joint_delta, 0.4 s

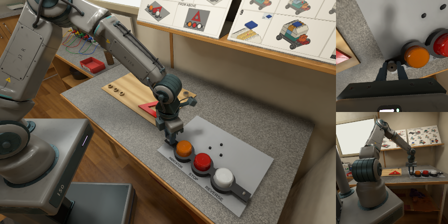R joints -53 43 -50 110 44 49 128, 519 127 831, -1 0 -100, 53 -85 0, 25. Torso joints 455. Base. Camera 558 -289 1355, -7 73 -68, 100 5 -5

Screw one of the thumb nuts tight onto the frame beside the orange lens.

R507494509499487496463510 B500500500
